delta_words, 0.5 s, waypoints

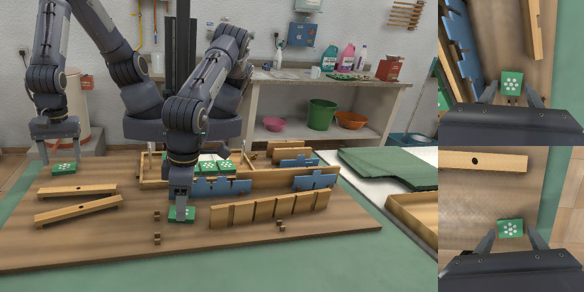R -414 399 674, 0 100 0, -94 0 -35, 70. L -55 406 509, 0 100 0, 2 0 -100, 58. Base. Camera 452, 3 43 90, 100 -7 0

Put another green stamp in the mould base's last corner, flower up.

R right 0 L down 12 tipaway 0 close 40 B500500500
